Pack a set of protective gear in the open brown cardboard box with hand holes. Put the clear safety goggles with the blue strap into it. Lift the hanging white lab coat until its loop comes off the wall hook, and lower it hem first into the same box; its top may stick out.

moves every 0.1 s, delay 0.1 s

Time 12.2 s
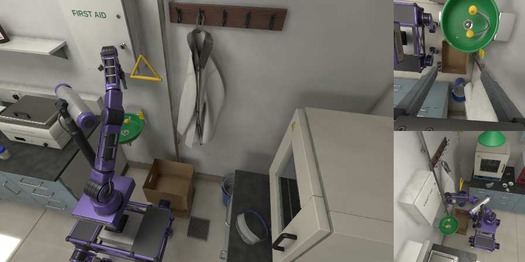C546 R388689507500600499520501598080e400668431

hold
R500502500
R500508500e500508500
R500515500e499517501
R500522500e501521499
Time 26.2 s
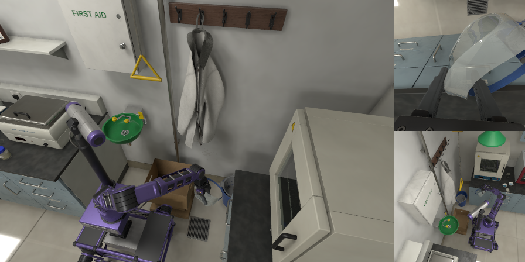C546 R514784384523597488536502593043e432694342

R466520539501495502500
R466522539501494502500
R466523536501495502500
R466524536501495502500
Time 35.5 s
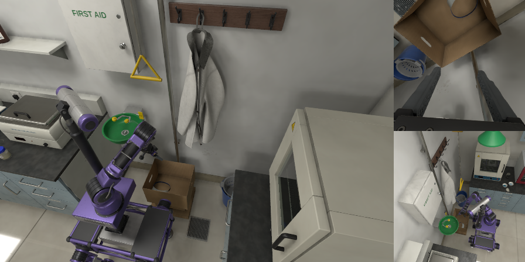C546 R429818489526591532433493574068e433684424

R510449513507487492500
R512448512508487492500
R513447512509488491500
R514447510510490491500
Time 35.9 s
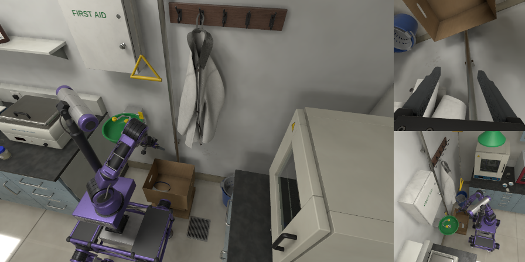C546 R433795495529583548418495557068e427670412

R514447509511492492500e489478467
R516447508511493492500e491481467
R517447508511494491500e492484467
R518447507512495492500
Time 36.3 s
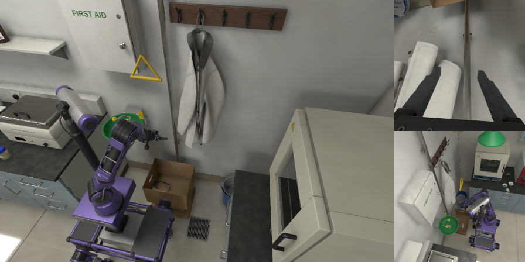C546 R440771499532570564411498546068e422661397

R519447506513496492500
R520446505514497492500
R520447504515498493500
R522447503516499493500e510501470
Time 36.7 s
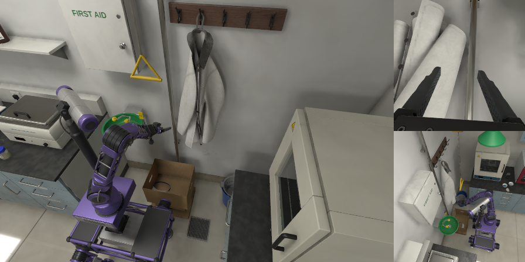C546 R448748501535552578409500541068e420657384

R522446503516500493500e513504471
R522446502516500493500
R522446502516500493500
R523446502517500493500
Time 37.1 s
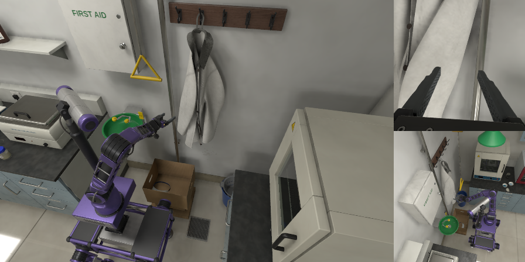C546 R457725502539529588409500540068e425659372

R523446501517500493500
R522446500516500493500e521515482
R521446501516500493500e521516485
R522446500516500493500e522518488
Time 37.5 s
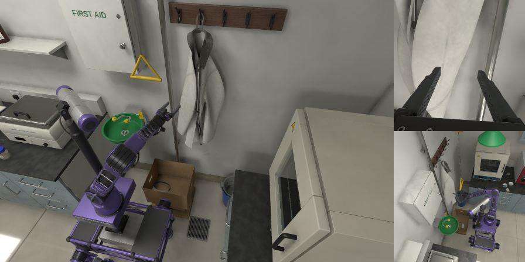C546 R466704503540506591409500540068e430663365

R522446500516500493500e523519491
R521446500516500493500e523519495
R520447501516500493500e522520499
R520447501515500494504e521520503
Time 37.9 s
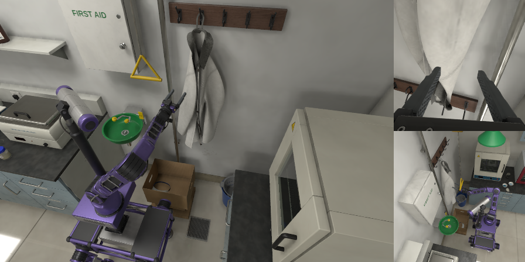C546 R476677503539477589409500541068e442672362

R518447504514500494500
R516447507514500494500
R514448510513500495500
R512449513511500495500
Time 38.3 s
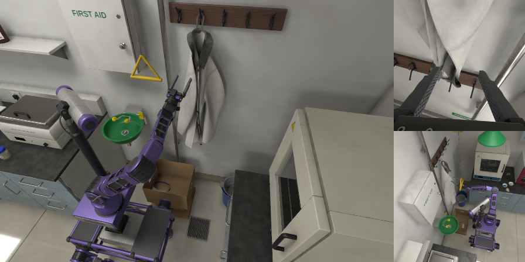C546 R483656505537458583409500540072e447677365

R509452515509500495500
R508459514508500497500e506507527
R505470511506500498500e504506522
R503480508503501498500e502504515
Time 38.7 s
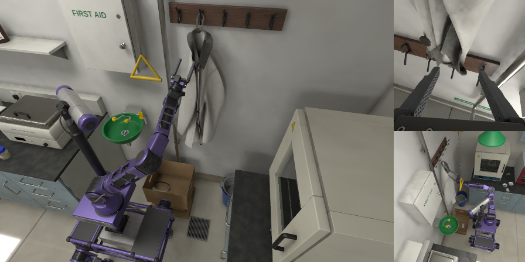C546 R488633512533443575408500540072e451681379

R502490503e501502507
R501497501501500500500e500500502
R500500499
hold
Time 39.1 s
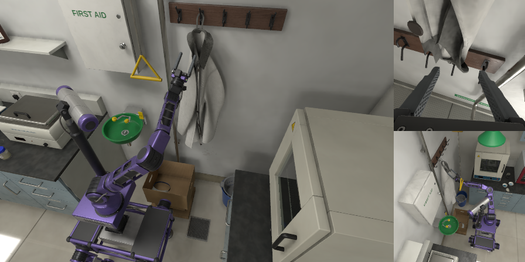C546 R489630513533441574409500541072e451681381

R500499501
R502494507
R504489512
R504485516
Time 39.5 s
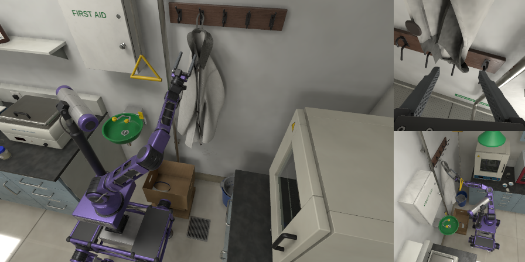C546 R489628515533441574409500541072e450681384

R505484517500501500500
R505486516
R505488513
R506490511
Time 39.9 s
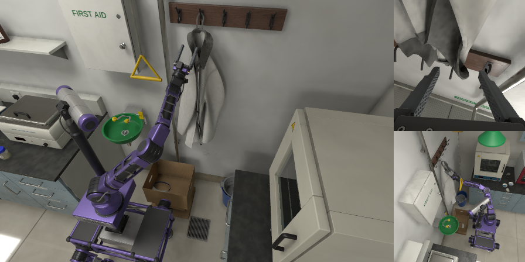C546 R491622522534441574409500542072e449682392

R505491511
R505492511
R505491511
R505492510
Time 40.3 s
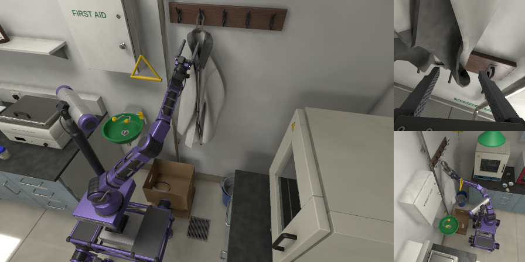C546 R494618527534441574409500542072e448683400

R503494508
R502497504
R501499502500500500460
R501500501500500501460
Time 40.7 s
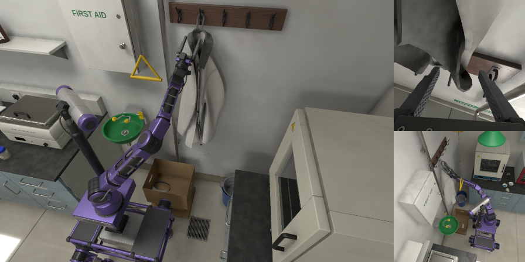C546 R495615530534441573409500542072e447685406

R500501502500500501460
R500501502500500500460
R500502502499499500490
R500502503499499500490
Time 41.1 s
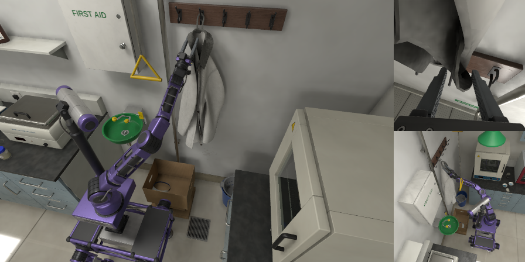C546 R495614530535441573410500543044e446684406

R500502503499499501490
R499502503499498501490
R500502503499498501490
hold
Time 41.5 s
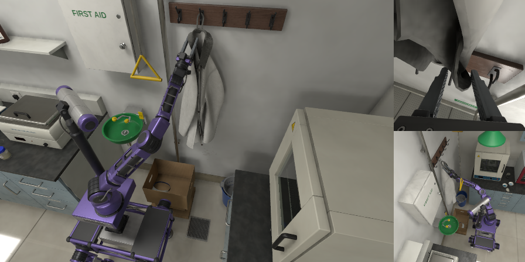C546 R495614530534441573410500543041e446684406

hold
R500501500500498500500
R501499497500497500490
R502497495500497500500
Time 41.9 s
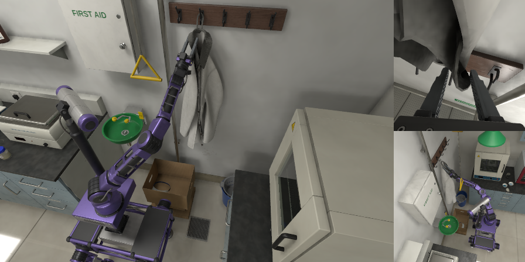C546 R496614529534441573409500542039e446685406

R502495492500497500500
R501493491501496500490
R500490489501496500490
R499487490501496499490
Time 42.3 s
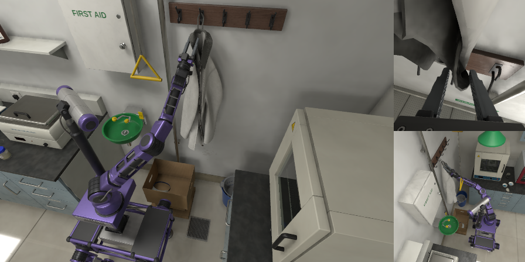C546 R497614527531441575407499538035e449687404

R497484489502496498490
R498486491502496498490
R497482492502496498490
R496480492503497498500
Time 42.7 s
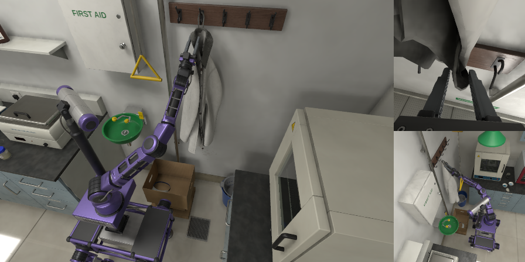C546 R498611524526443578405500532034e452691404

R496480491
R496481492507500499500
R495482494508500499500
hold
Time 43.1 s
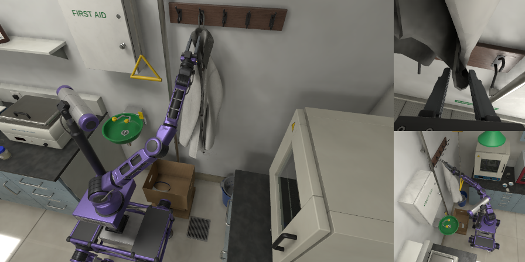C546 R499610523525445580404500530032e453694405

hold
R494484496508501498490
hold
hold
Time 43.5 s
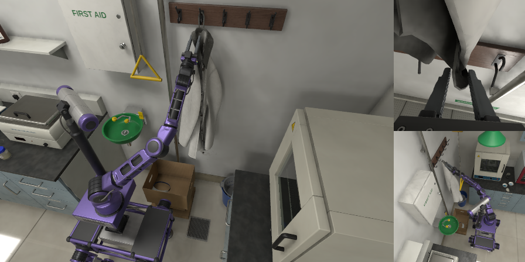C546 R499609523524444579404500529032e454695406

hold
hold
R494490498
R494494499
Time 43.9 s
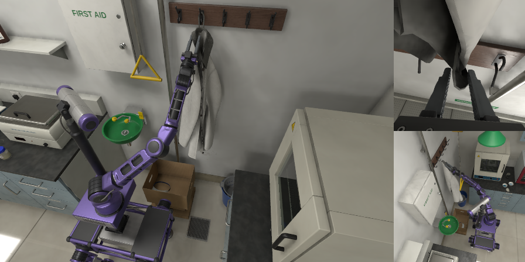C546 R499609523524444579404501530031e454695406

R494499499
R495501499
R496499498
R497496496
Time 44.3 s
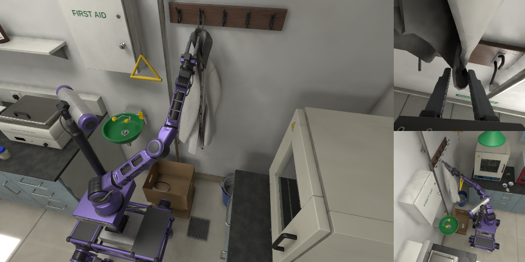C546 R498611523524439575405500530031e454696405

R496491493
R496489492
R497489492
R496491493
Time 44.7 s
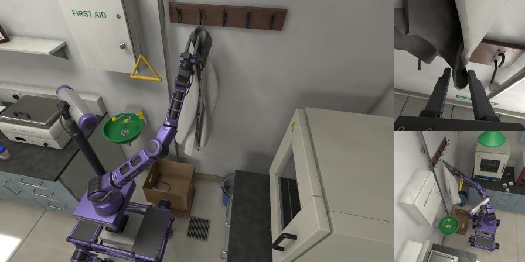C546 R497608521524441577405500530031e454693402

R497493495
hold
hold
hold
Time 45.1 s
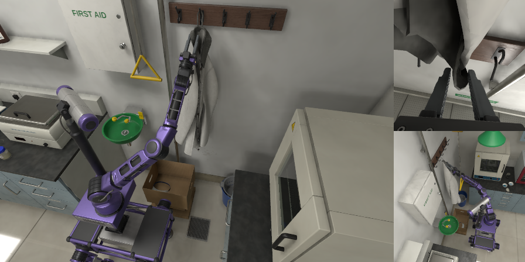C546 R497607520524440576405500530031e454693402

R499494497
R499492496
R499490495
R498489494
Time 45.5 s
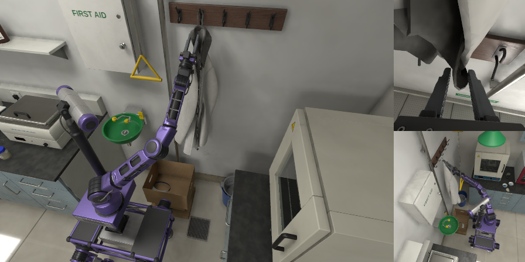C546 R497606519524440576405500530031e453692402

R496489494
R496489493503500499500
R497490493
R498490493
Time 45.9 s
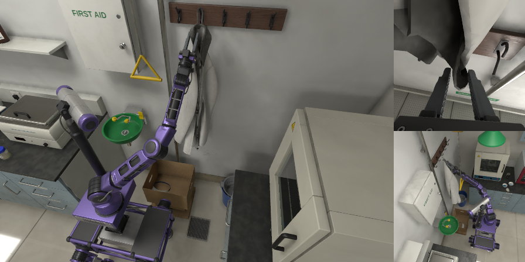C546 R496603517524439576405500530031e453691401

R496489493
R496489493
R497490493501500500500
R497490493
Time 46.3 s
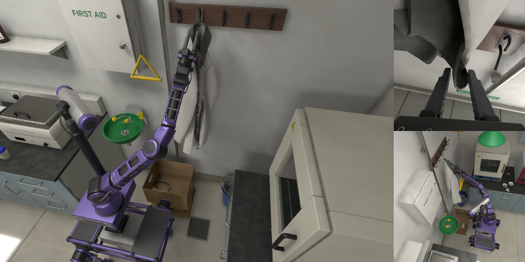C546 R496600514524439576405500530031e452689399

R496490494
R497491494
R498493496
hold
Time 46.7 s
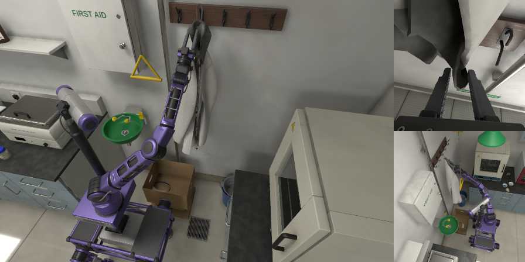C546 R496597512524439576405500530031e452687397

hold
hold
hold
hold
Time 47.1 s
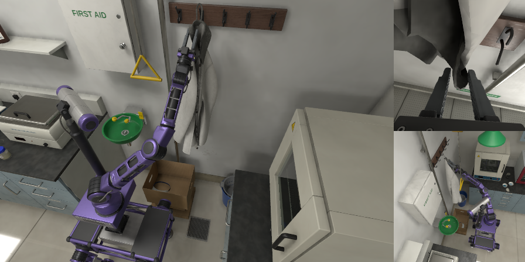C546 R496597512524438575405500530031e452688397

R497496499
R496496498
hold
R498496498500500500500
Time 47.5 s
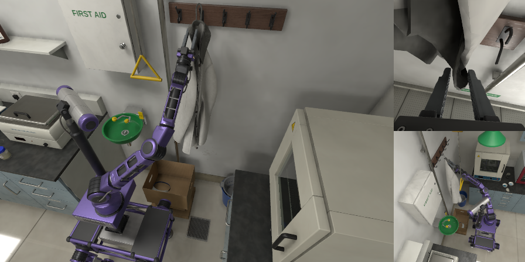C546 R495597512524439575405500530031e451686396

R499496498
hold
R499496497
R497495490
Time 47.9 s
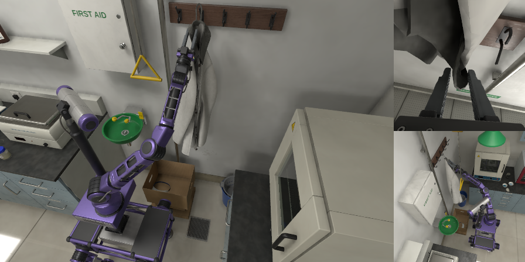C546 R495597511524440576405500530031e451686396

R496495483
R495498478e499491471
R495502478500500499500e500494469
R496511482e502499471
